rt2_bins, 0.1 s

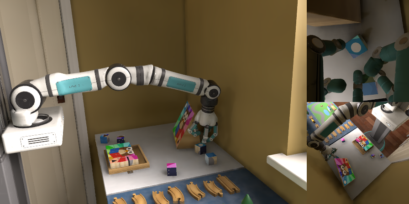R 791 -14 85, -7 20 -98, 29 -93 -21, 45, tips 0 -47 147, 26 -8 108, 13 18 146, -13 18 147, -25 -8 108. Base. Camera 258 -1185 631, 24 93 -27, 96 -26 -6

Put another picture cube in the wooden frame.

0 129 128 127 128 128 128 183 128 128 128 128 128 128 128 128 128 128 128 128 128 128 128 128 128 128
